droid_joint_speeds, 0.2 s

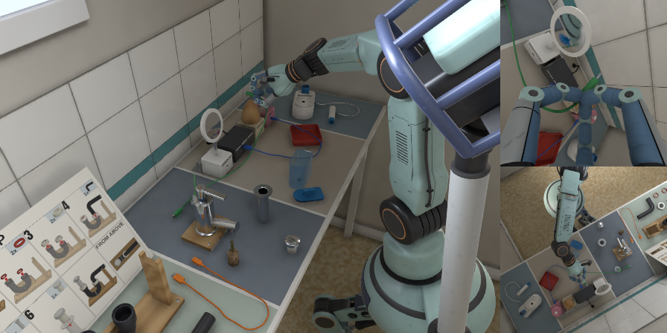R joints 55 -5 113 69 39 -28, 406 -339 278, 76 -22 -62, 12 -88 46, 0, tips 0 -10 134, 4 2 130, -8 7 133. Torso joints 147. Base. Camera 198 724 855, 17 -77 -62, -98 -19 -3

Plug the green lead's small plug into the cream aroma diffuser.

[0.48, -0.15, 0.16, 0.11, -0.03, -0.14, 0.98, 0.000, 0.000, 0.000, 0.000, 0.000, 0.000, 0.000, 0.000, 0.000, 0.000, 0.000, 0.000, 0.00]
